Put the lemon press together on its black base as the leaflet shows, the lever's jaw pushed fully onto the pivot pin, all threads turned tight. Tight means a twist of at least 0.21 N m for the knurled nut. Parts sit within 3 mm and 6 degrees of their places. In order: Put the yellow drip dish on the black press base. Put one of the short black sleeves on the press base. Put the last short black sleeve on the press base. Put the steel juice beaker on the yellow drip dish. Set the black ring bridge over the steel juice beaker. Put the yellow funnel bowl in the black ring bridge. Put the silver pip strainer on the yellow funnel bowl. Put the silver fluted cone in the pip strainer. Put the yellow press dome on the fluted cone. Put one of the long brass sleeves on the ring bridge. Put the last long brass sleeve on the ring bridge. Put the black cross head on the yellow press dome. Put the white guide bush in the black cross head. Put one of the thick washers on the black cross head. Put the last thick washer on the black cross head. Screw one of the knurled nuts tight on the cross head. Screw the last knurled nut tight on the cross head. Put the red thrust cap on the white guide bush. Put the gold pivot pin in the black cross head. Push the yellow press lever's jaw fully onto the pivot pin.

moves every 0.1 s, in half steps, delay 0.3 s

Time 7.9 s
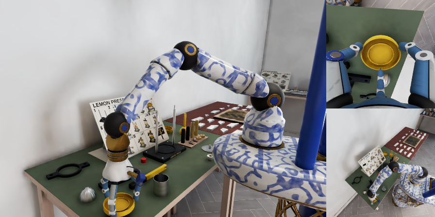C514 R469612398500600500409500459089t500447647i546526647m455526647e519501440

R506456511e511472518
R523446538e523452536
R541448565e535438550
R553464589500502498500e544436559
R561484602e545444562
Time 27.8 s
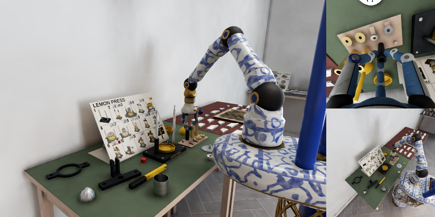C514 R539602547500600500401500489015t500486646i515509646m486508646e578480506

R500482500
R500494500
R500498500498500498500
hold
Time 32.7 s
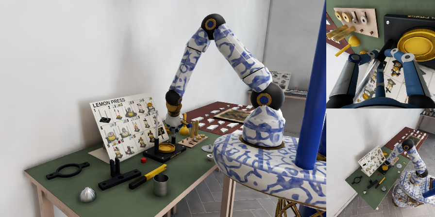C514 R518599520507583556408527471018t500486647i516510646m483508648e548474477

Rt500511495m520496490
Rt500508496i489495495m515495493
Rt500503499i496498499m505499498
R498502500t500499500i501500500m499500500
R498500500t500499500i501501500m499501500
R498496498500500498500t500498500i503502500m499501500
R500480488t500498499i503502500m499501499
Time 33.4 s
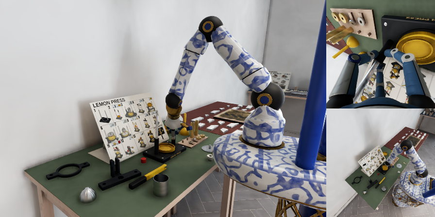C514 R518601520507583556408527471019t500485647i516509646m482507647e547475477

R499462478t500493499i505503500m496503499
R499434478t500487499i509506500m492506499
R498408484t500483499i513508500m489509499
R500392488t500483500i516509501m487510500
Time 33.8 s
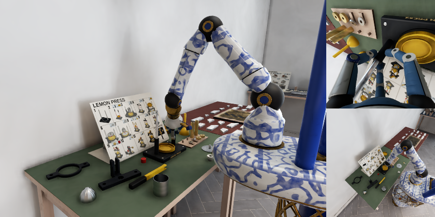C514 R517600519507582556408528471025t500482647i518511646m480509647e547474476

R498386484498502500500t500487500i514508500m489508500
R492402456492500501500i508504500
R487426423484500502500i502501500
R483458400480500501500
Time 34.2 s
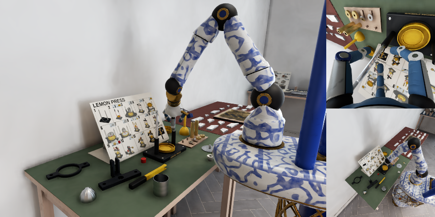C514 R517581515507582556408527471055t500464646i531518646m469517646e559463468

R479484388478498501500
R478500381476498500500
R480504382476498500500
R482502382475498502500
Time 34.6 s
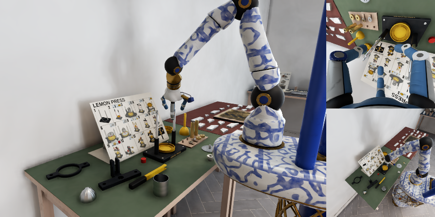C514 R514565500506587548408523469071t500457646i538522647m462522646e571456459

R480502382473498502500
R480504380473498502500
R478504379473498502500e484506502
R480504380475498502500
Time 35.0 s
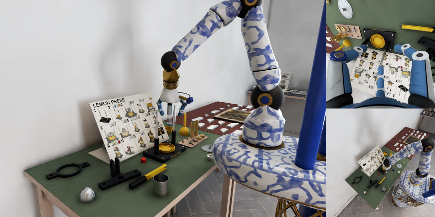C514 R510565474504594533408516464071t500457646i538522647m462522646e572456455

R479508384475498502500
R481528388475498502500
R483552400477500503500
R486582431484500502500
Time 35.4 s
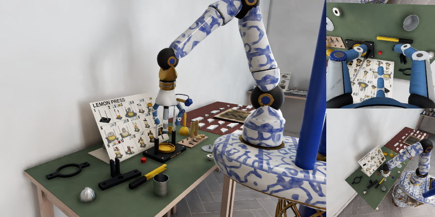C514 R505566448502599516409508460071t500457646i538522647m462522646e569457454

R492606462490500500500
R496612483494500501500
R499602494
R500576498
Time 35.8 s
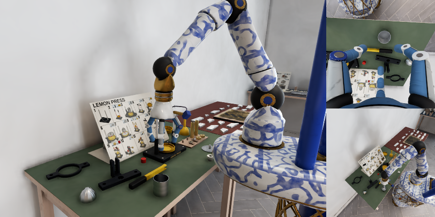C514 R502577427500600502409501459071t500457646i538522647m462522646e557461454

R502550500
R502526502
hold
hold
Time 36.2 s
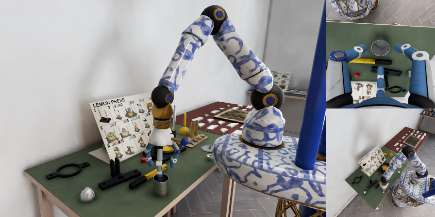C514 R501598425501600500409500459071t500457646i538522647m462522646e543471453

hold
hold
R502516500t500504500i496497500m504498500
R502534500
R500538498t500505500i496497500m504498500
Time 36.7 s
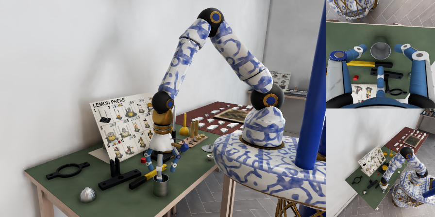C514 R501601425500600500409500459071t500457646i538522647m462522646e541472453

R500530500t500504500i495498500m504498500
R500516500t500504500i495498500m504497500
Rt500504500i495498500m504497500
R500500500t500504500i495497500m504497500
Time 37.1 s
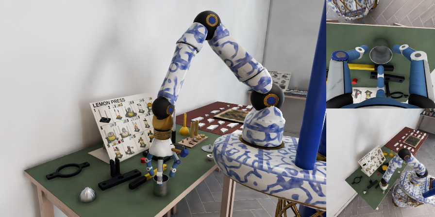C514 R502607425500600500409500459063t500461646i534519647m466520646e537475451

Rt500504500i500499500m504498500
Rt500502500i497498499m503499499
Rt500507498i490494496m509495497
Rt500511496i483490493m515491494
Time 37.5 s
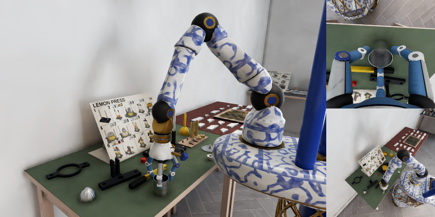C514 R502609425500600500409500459052t500465646i529517647m470517647e536477450

Rt500513496i482490493m517490494
R500496500
R500486500i484491494m516492494
R500474500
R502470500
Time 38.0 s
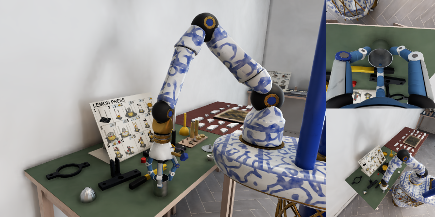C514 R501609425500600500409500459049t500467646i528516646m471516646e536477450

R502474500
R500484500
hold
hold
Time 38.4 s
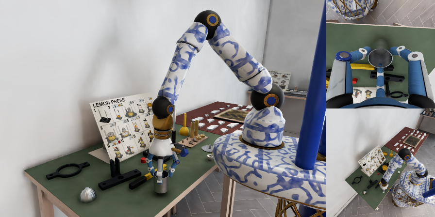C514 R502605425500600500409500459049t500467646i528516646m471516646e539474451

hold
R507496519
R514494541
R524492568502502500500
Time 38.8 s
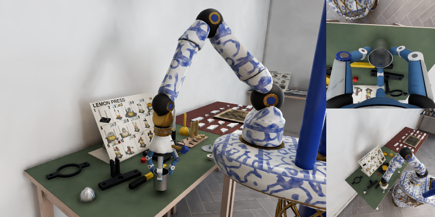C514 R502603425500600500409500459049t500467646i528516646m471516646e540473452

R533490588
R537488603e542480559
R540486609500502498500
R540486611500504498500
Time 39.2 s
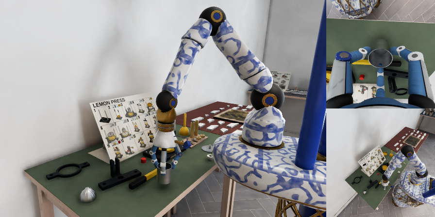C514 R505602436500600500409500460049t500467646i528516646m471516646e543471456

R540488609i485490494m517492494
R542488610502502498500
R538486611502502498500
R529488614
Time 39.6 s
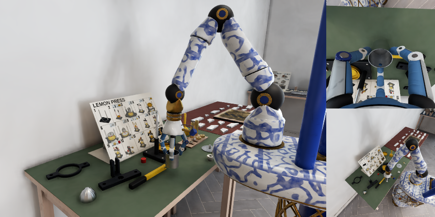C514 R514599460500600500408500461049t500467646i528516646m471516646e554467468

R515488614500504500500
R483490609
R453492598
R431496581502500498500
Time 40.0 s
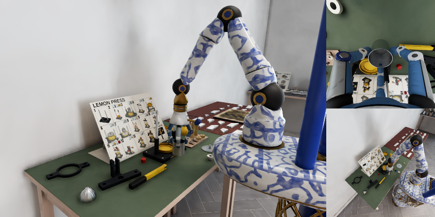C514 R521596484501600500407500462049t500467646i528516646m471516646e564465479

R428502562
R450514537
R476524514
R491516503
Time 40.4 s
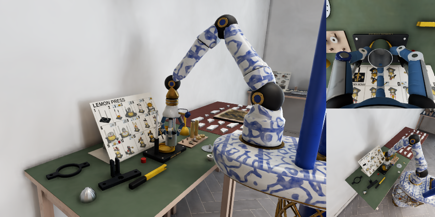C514 R511595504501600500407501463049t500467646i528516646m471516646e565471490

hold
hold
hold
hold
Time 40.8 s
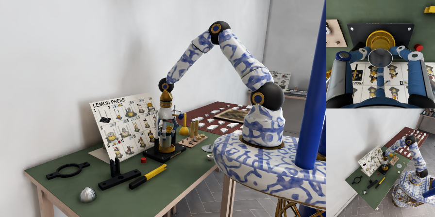C514 R506599508501600500407501463049t500467646i528516646m471516646e560477494

R500508498
R502518498502500502500
R502520498
R500516498e497510510
hold
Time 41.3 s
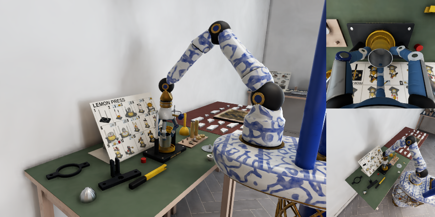C514 R506600507501600501407501463049t500467646i528516646m471516646e559477494

hold
R500500500
hold
Rt500510497i488493497m512493496
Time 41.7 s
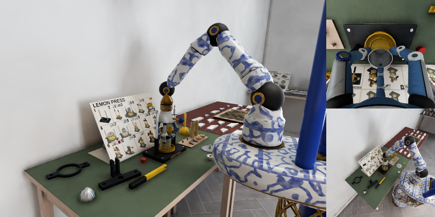C514 R506603507500600501407501463049t500467646i528516646m471516646e558479495

Rt500503499i496498499m504498499
R500498500t500499500i501500500m499500500
Rt500499500i501500500m499501500
R500494500t500498500i501501500m499501500
R502476500t500498500i502501500m498501500
R502458500t500495500i505503500m496503500
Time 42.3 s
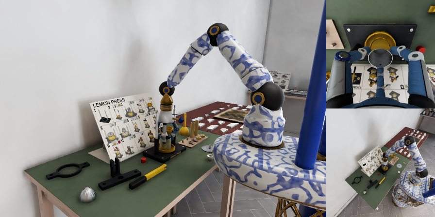C514 R506603507500600501407500463052t500465646i529517646m470517646e558479495

R500434500m496503500
R500416500m497502500
R502408498i502501500
R500406498t500499500
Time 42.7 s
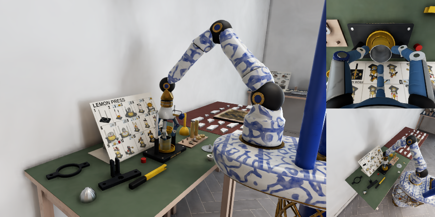C514 R506597507500600501407500463060t500461646i533519646m467519646e561476494

R500406500
R502406500
R500406500
R500414498
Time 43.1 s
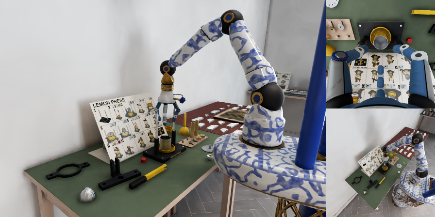C514 R506576507500600502407500463064t500459646i535520646m465520646e569467486

R500434500
R500456500
R500478500
R500494500
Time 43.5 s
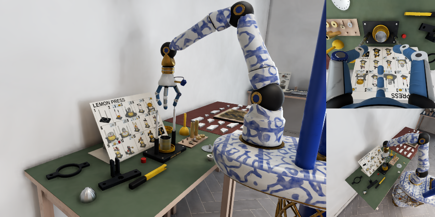C514 R507557507500600502407500463065t500459646i535520646m465520646e575461479

hold
hold
B502502500
B509507500
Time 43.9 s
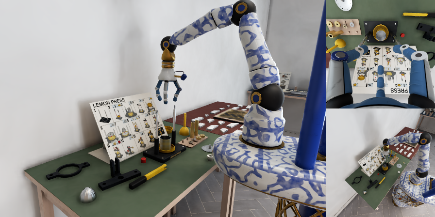C514 R507553507500600501407500463065t500459646i535520646m465520646e577460476

B519514500
R496502499500500498500 B528521500
R496500499 B534526501
B537529501
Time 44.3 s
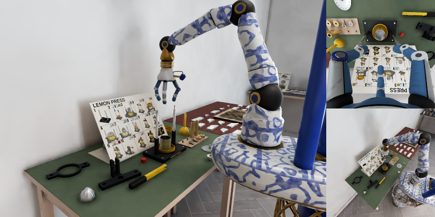C514 R504553506500600501407500463065t500459646i535520646m465520646e575460476

B538529500
B535527500
B529523500
B522517501
